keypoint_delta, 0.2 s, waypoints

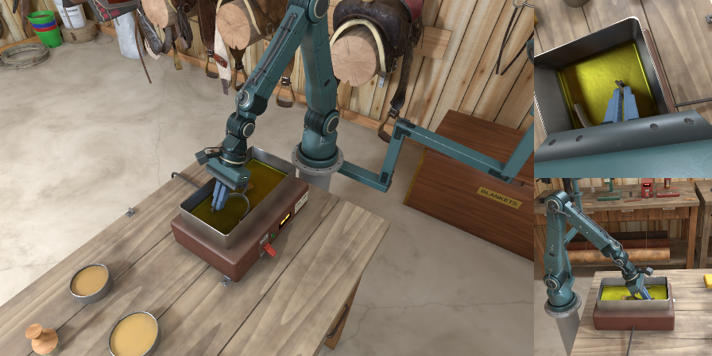R -132 661 601, -31 89 -34, -74 0 67, 5. Camera 1654, 0 69 73, 100 1 0

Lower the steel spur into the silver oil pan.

R500501500514500487486500513
